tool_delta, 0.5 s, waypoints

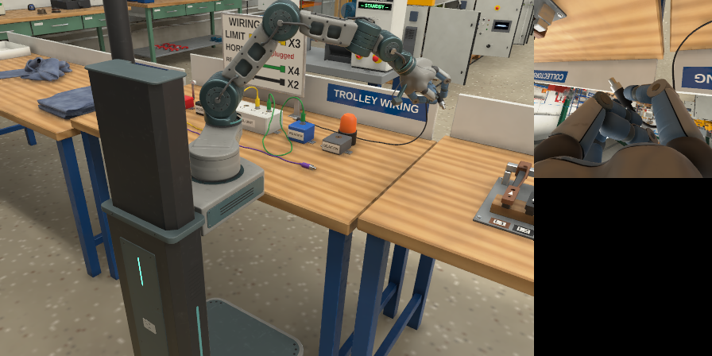R 512 379 1261, 74 61 27, 0 -41 91, 0, tips 0 22 127, 15 0 156, 0 -18 95, -14 0 156. Base. Camera 1468, 0 46 89, 100 0 0

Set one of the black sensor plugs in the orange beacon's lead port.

R632553444482510540500t500506493i480500488m500494502r520500488 B500500500
